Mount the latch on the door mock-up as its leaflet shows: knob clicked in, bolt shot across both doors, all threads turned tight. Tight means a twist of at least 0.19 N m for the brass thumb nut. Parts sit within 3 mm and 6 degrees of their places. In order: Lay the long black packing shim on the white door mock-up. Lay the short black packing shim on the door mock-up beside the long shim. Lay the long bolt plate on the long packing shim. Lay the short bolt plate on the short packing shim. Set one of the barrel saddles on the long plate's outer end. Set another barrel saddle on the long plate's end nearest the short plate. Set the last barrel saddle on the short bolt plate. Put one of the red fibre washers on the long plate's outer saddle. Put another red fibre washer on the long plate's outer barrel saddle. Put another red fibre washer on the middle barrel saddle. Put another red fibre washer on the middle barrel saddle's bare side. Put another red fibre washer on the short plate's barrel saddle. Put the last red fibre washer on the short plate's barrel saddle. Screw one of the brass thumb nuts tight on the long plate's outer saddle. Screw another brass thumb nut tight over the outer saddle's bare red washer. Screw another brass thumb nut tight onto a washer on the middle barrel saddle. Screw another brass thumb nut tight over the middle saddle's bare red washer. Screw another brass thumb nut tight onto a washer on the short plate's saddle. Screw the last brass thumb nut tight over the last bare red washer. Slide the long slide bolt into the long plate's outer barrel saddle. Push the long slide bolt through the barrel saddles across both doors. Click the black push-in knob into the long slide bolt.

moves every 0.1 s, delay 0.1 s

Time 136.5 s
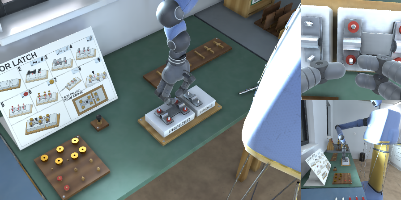C545 R524760514500600500422500437017t500479659i515519660m485519660e577634597

R470484467501489500500
R463490461501484500500
R461494458500479499500e444498472
R461496457500477500500e439483468
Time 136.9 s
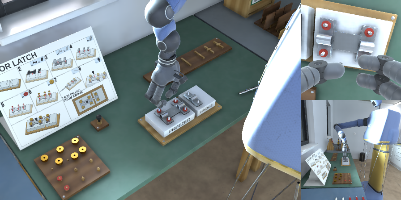C545 R510755501500600500435500424018t500479658i515519660m485519660e555633587

R461497458500476500500e442483466
R461498458500476500500e449491465
R461499458500476500500e456498466
R461498459500476501500e459498464
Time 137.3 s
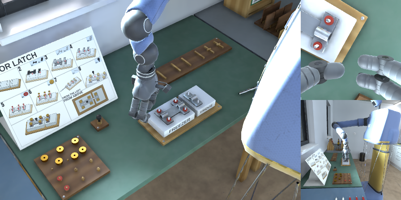C545 R494755483501600500465500406018t500479658i515519660m485519660e531628571

R461498459500476501500e461498462
R461499458500476501500e463498461
R461499458500476501500e465498460
R461498458500476501500e467497459
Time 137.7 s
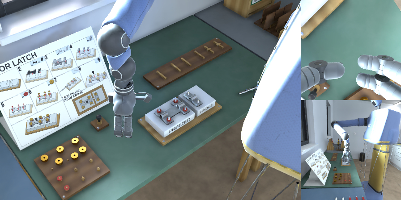C545 R477755466500600500500500400018t500479658i515519660m485519660e514627554

R461498459500476500500e468496457
R461499458500476500500e470495456
R461500458500476501500e472497454
R461500458500476501500e474496453
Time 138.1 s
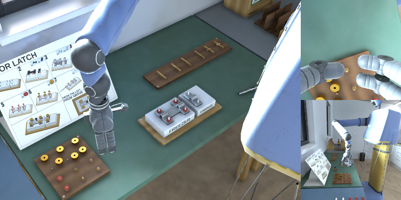C545 R460755449501600500535500406018t500479658i515519660m485519660e501624534

R461503458500476501500e477499453
R462506460500476501500e481509453
R465512463500476501500e484510454
R469518466499476501500
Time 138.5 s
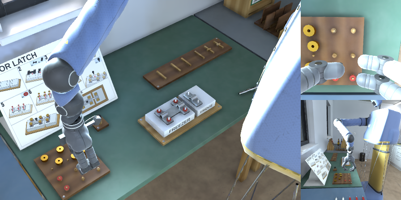C545 R443757432501600500565500424018t500479658i515519660m485519660e492626513

R477523474500478501500
R485524484500481502500
R493520493500486502500
R498514498500492501500
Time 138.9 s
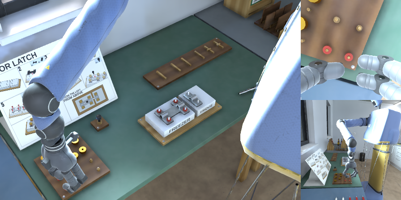C545 R434767423500600500585500447018t500479658i515519660m485519660e489629500

R501507500500496501500
hold
hold
hold
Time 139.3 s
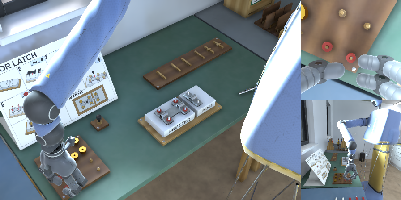C545 R434770423500600500588500452018t500479658i515519660m485519660e489630499

hold
R501499500
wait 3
R501501500
R501504500e502512500
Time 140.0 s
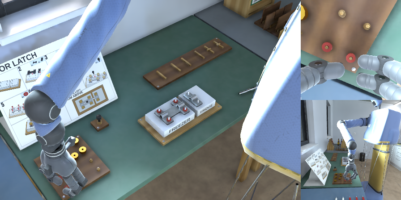C545 R434770423500600500588500452018t500479658i515519660m485519660e489631499

R500506500e504517502
R500506500e504517501
R501506500
R501505500
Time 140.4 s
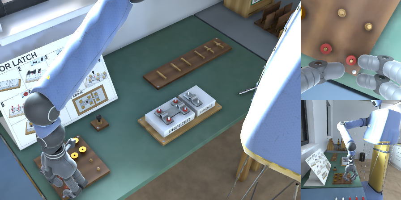C545 R434773423500600500588500452018t500479658i515519660m485519660e490636500

R501504500
hold
hold
Rt500505500i500496500m500496500
Ri500495500m500495500
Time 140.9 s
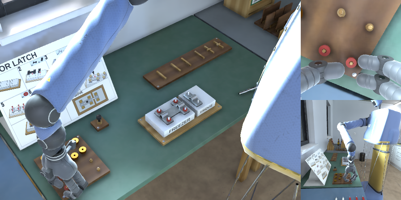C545 R434774423500600500588500452018t500479658i515519660m485519660e490637500

Rt500505500i500495500m500495500
Rt500504500i500495500m500495500
Ri500495500m500495500
Rt500498500i500500499m500495500
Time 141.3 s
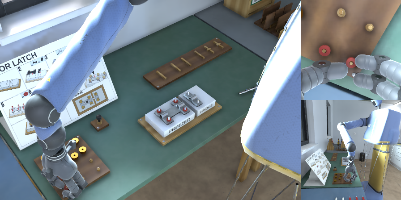C545 R434774423500600500588501452008t500484659i515515661m485514660e490637500

Ri500500499m500495500
Rt500501499i500498499m500500499
Rt500503498i500497499m500500499
Rt500505498i500495499m500499499
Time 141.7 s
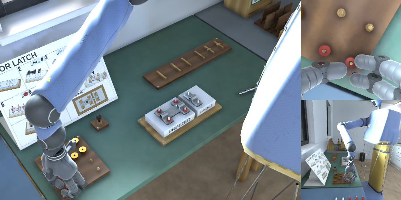C545 R434774423500600500588500452006t500483659i515514660m485510660e490637500

Rt500506498i500494498m500498499
hold
Ri500493497m500498499
Rt500505497
